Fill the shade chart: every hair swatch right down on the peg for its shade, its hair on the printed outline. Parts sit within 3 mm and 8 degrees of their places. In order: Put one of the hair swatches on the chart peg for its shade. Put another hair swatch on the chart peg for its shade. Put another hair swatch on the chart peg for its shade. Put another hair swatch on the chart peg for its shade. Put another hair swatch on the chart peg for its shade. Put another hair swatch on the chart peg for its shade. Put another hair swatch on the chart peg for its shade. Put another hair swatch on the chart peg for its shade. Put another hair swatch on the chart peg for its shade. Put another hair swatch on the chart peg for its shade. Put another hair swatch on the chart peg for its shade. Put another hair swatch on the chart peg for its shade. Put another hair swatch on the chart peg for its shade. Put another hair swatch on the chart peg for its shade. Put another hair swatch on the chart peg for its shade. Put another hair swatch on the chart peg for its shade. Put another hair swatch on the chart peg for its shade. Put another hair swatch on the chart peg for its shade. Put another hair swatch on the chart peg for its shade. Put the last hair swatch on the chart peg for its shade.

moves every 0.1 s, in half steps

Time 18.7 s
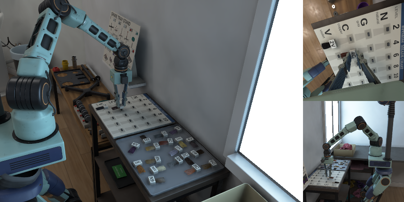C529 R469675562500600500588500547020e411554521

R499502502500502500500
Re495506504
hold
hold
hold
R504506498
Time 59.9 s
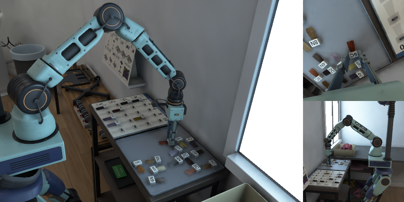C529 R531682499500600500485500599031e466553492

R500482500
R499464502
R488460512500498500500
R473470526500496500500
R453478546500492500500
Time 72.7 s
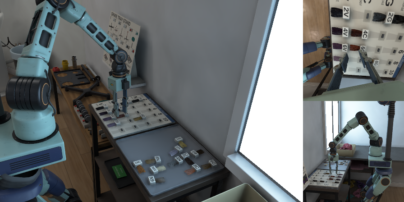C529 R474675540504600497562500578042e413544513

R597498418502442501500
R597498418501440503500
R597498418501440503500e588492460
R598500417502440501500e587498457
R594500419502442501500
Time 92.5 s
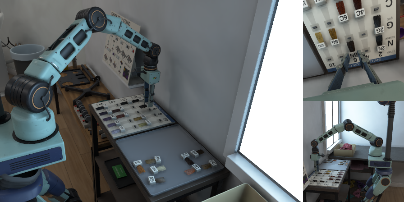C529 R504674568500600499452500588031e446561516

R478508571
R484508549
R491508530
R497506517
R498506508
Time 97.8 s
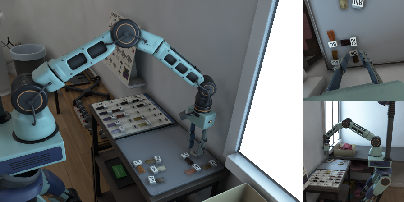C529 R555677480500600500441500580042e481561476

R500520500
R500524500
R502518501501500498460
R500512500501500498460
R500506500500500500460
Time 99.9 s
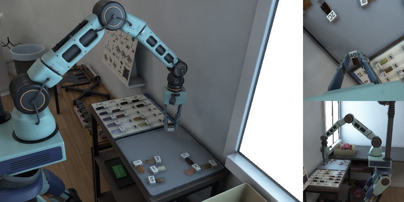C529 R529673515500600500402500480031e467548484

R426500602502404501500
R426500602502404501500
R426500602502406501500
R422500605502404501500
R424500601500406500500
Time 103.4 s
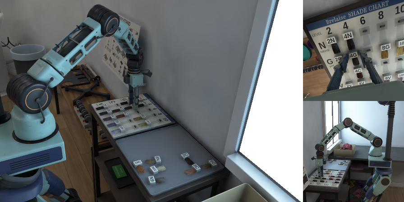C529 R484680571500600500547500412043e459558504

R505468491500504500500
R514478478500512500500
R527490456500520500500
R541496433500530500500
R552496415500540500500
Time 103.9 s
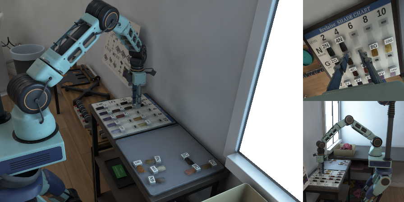C529 R490675562500600500534500406043e460552498

R561498399500546500500
R567500391500550500500e512476453
R567500391499550502500
R567500386499552502500
R566500388500550500500
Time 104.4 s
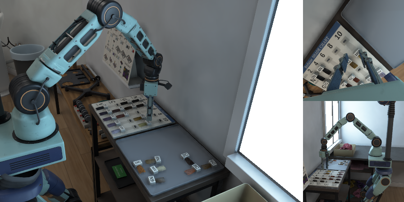C529 R508675534500600501488501401043e464546484

R568500389498550499500
R566500392497550501500
R567502391500552500500
R566502388500552500500
R565500390500550500500e521510466
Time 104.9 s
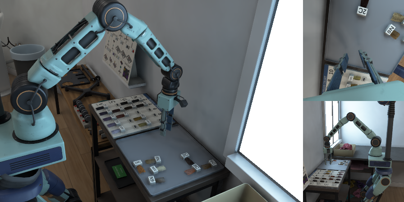C529 R527675504500600501444501417043e470545472

R568502389498550499500
R563504398498546499500
R554508411500540500500
R543510430500532500500
R528512454498522499500
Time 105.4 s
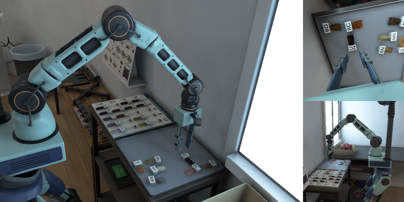C529 R543676479500600501416500446043e477550463

R515510476498512499500
hold
hold
hold
hold
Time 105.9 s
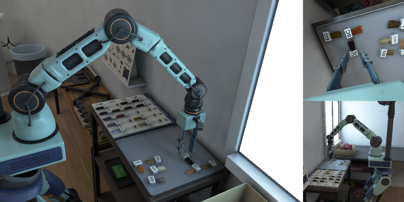C529 R545678476500600500413500451043e478551462

hold
R499510502
R498520503
R498522503
R499516502500500500460
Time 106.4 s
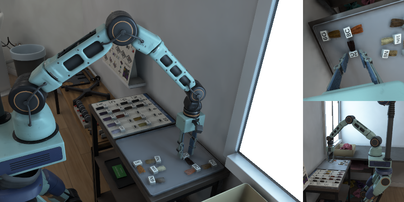C529 R545681476500600500413500451043e479553463

R500510500500500500460
R500506500500500500460
R500502500500500500465
hold
hold
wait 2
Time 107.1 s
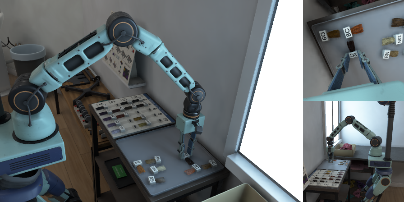C529 R545682476500600500413500451031e480554463

R500482500
R499464502
R490460513500506500500
R476470528500512500500
R462478551500522500500
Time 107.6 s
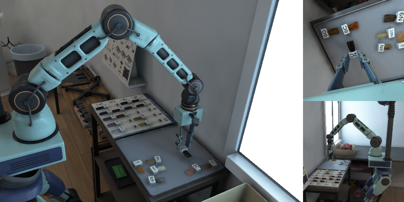C529 R541674480500600500410500457031e476549464

R446486570500532500500
R433494586499538502500
R424498597499542502500e454478568
R421500599499544502500
R420500601500544500500
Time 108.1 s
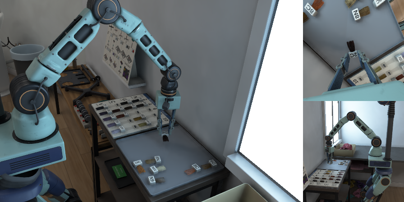C529 R521673504500600500400500494031e464542479

R420500601500546500500
R422500600502546501500
R422500600502544501500
R421500599499544502500
R417500602499546502500e438506563
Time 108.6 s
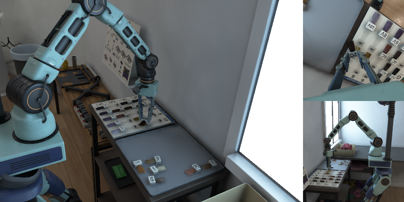C529 R499673531500600500407500536031e449540494

R421502599500546500500
R423500599500544500500
R422500600502544501500
R421502599500546500500
R421504599500546500500
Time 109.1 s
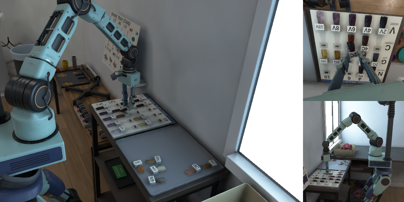C529 R477673558500600500430500571031e433544509

R428506592501540498500
R440508576503534499500
R456506557502528501500
R468506541502520501500
R481508524502510501500
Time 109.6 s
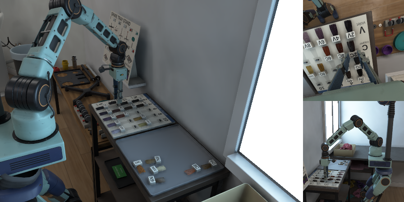C529 R463675574500600500451500587031e423551518

R490508513500506500500
R496506507
R499502502
hold
hold
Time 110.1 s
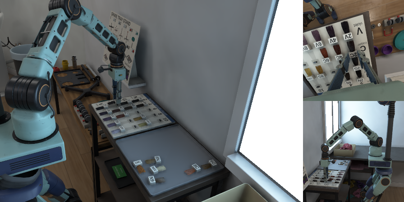C529 R462676575500600500452500588031e422552519

hold
R503506499
R507510497500502500500
R505514499e499508506
R503514499e496508507
R500514500
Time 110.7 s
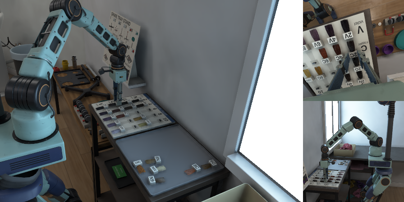C529 R463679575500600500453500588031e422554520

R500512500
R500508500
hold
hold
R500504500500500500511
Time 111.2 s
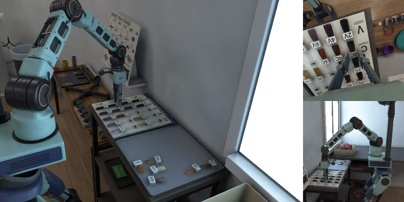C529 R463680575500600500453500588031e422554521

hold
hold
hold
R500488500
R500470500
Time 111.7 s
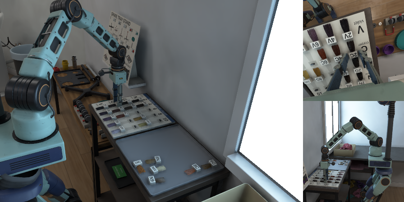C529 R463680575500600500453500588042e422554520

R502466489500496500500
R505480473500490500500
R512492449500480500500
R522496422500470500500
R529496398500462500500
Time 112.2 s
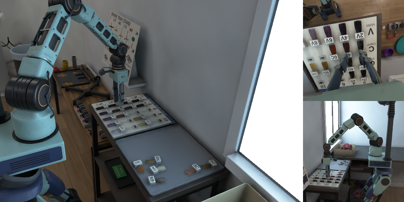C529 R466675564500600501441500581042e424546513

R531498383499454502500
R534500371499450502500
R535500366500448500500
R534500368498448499500
R534500371497448501500
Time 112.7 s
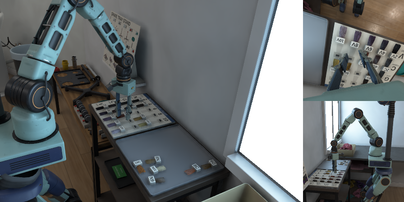C529 R476674530501600501411500546042e436534495

R533500373499450502500
R535500369499450502500e533480431
R535500369498450499500e529484433
R535500369498450499500e532486428
R534502371498450499500e531490425
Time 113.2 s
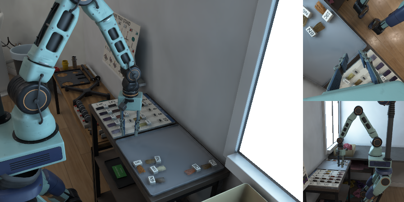C529 R486674496500600501400500501042e446528475

R535504366498448499500e532494424
R532506379497452501500e528500431
R529506396497458501500e525504440
R522510418500468500500e521506454
R514512446500480500500e519508472
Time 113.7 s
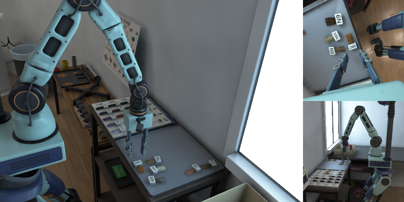C529 R495676466500600501408500461042e454528457

R507512469498488499500
R505506489
hold
hold
hold
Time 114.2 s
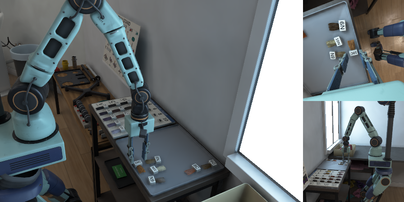C529 R496678462500600500410500456042e456529455

hold
R501508498
R502516497500502500500
R501518498
R500514500
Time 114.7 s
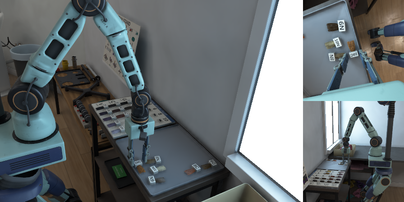C529 R496681461500600500410500457042e458531455

hold
R500502500
R498500499500500500460
R498500499500500500460
R500500500500500500460
hold
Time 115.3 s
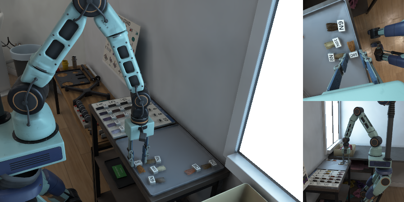C529 R496681461500600500410500457042e459531455

hold
R500500500500500500460
hold
hold
hold
hold
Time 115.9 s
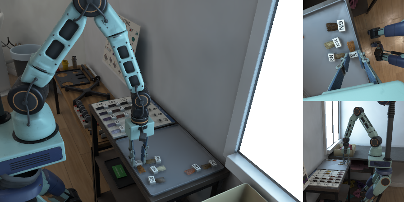C529 R496681461500600500410500457031e459531455

R500480500
R499462502500502500500
R498460518500512500500
R497470540499526502500
R495480570499546502500
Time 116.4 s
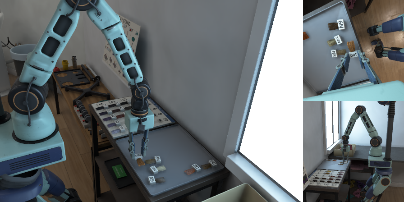C529 R496674465500600500406500465031e452527457

R494486595500566500500
R492494617500580500500
R490500632500590500500
R488502638500594500500
R487504633500592500500
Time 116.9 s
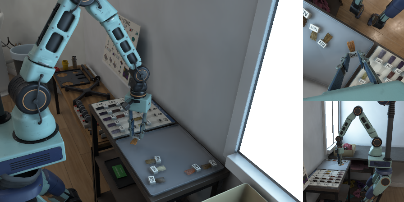C529 R493672497500600499408500538031e446530478

R490506623502586501500e473528587
R492508610503576499500e475528576
R493508580501558498500
R495506553501540498500
R498508534503524499500
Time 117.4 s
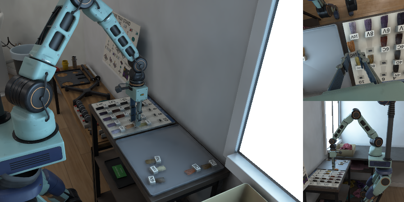C529 R490674522500600500448501585031e440536496

R498508518502512501500
R500504507500506500500
R500502500500502500500
hold
R501500498
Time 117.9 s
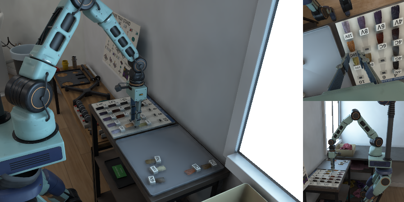C529 R490675524500600500453500588031e440538498

hold
hold
hold
R500506500
R502514501500502500500
R502516501
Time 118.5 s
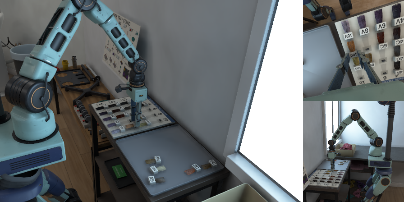C529 R490677524500600500454500589031e441538498

R500514500
R500512500
R500512500
hold
hold
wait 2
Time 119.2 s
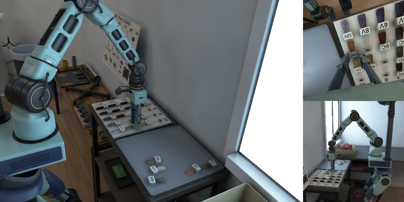C529 R490679525500600500454500589031e442540499

R500502500500500500511
hold
hold
hold
R500490500
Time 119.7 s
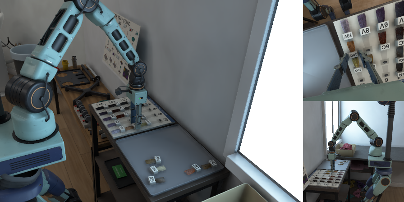C529 R490679525500600500454500589042e442540500

R500472500
R506468494
R518482483
R534496464500498500500
R548500448
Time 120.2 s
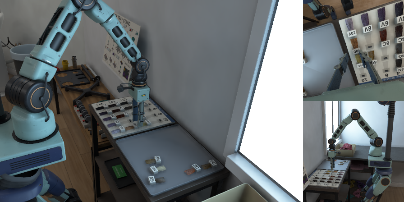C529 R494674521500600500453500588042e442537496

R562498433500498500500
R575500419500496500500
R581500414
R582500412500498500500
R582498412500498500500
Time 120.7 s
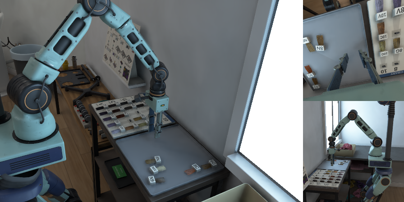C529 R514674500500600500451499587042e456540486

R580500411498496499500e548522468
R580500411e548526468
R581500414e551528463
R583500410501498498500e552532457
R580504411501496498500
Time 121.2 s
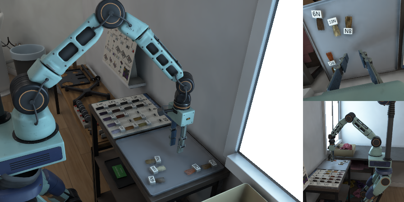C529 R537674476499600500449500586042e470547476

R573506418
R564506429498498499500
R552510442
R534512464
R519510481
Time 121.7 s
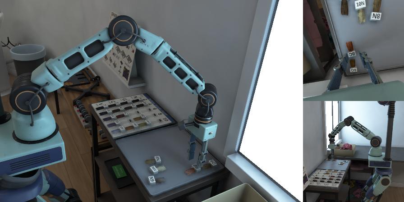C529 R553677459499600500447500585042e481557467

hold
hold
R500500500
hold
hold
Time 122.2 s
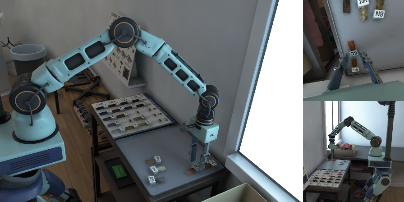C529 R554677458500600500447500585042e482558466

hold
R502512501500498500500
R502522501
R502524501
R502518501501500498460
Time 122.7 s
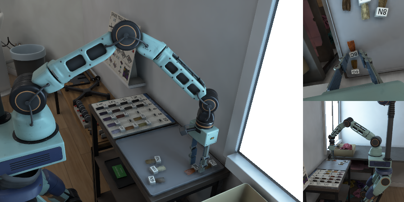C529 R555681458500600500446500584042e483560466

R500512500501500498460
R498506499500500500460
R500502500
hold
hold
R500482500
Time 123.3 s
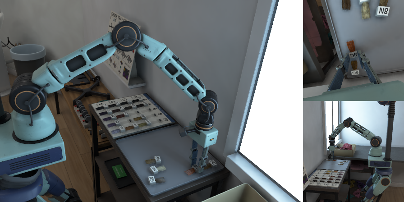C529 R554682458500600500446500584031e484560466

R498464503
R487458513
R473466528
R457474551500502500500
R441484570
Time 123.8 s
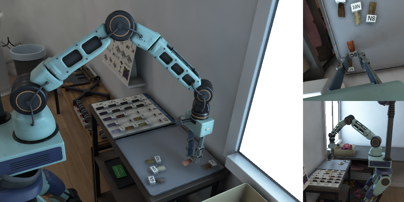C529 R549673465501600500447500585031e477552469

R428492587499502502500
R417498597499502502500e446464554
R411500603e442468556
R413500599502504501500e445472548
R411500603
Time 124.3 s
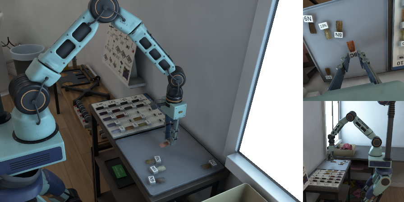C529 R526672490501600500449500586031e462542482

R411500603501502503500
R412500601499502502500
R412502601
R412502601500502500500
R416502599502504501500
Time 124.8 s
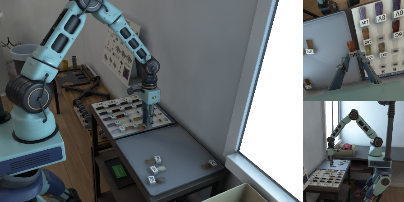C529 R502673517501600500451501587031e446538494

R424506590
R433508579501502503500
R450508559
R463508541e474508524
R478508524e483506516
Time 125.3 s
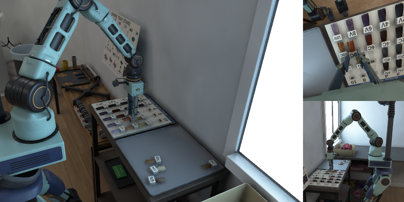C529 R485674535500600500453500588031e436539502

R489506514e495504509
R497504505e500502504
hold
hold
R500500500
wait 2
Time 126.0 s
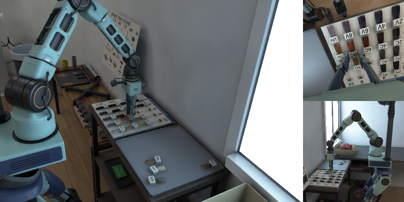C529 R483675537500600500452500588031e435540503

R500508500500502500500
R499516502
R499518502
R500514500
R500512500
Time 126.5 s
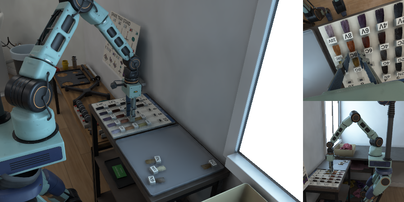C529 R483679537500600500453500588031e436542505

R500512500
R500508500
hold
hold
R500504500500500500511
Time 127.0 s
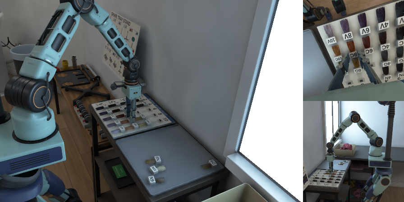C529 R483680537500600500453500588031e437542505

hold
hold
hold
R500490500
R500472500
